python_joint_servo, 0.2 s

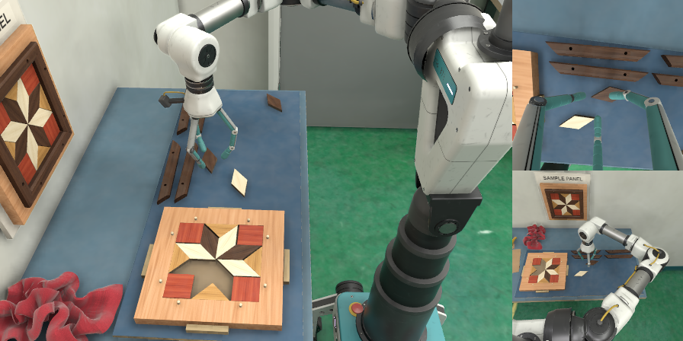R joints 85 51 -88 102 -96 88 -14, 498 -190 59, -1 -1 -100, -42 -91 2, 53, tips 0 -33 199, 28 16 200, -28 17 199. Torso joints 341. Base. Camera 336 621 799, 4 -72 -70, -100 -4 -2
arm.servo_j([1.476, 0.884, -1.529, 1.772, -1.679, 1.540, -0.248])
arm.gripper.move(0.053)
arm.move_thumb(0.000, -0.033, 0.199)
arm.move_index(0.028, 0.016, 0.200)
arm.move_middle(-0.028, 0.017, 0.199)
torso.move(0.341)
base.move(0.000, 0.000, 0.000)

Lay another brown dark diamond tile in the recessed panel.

arm.servo_j([1.453, 0.941, -1.546, 1.737, -1.687, 1.486, -0.465])
arm.move_index(0.028, 0.017, 0.200)
arm.move_middle(-0.028, 0.016, 0.199)
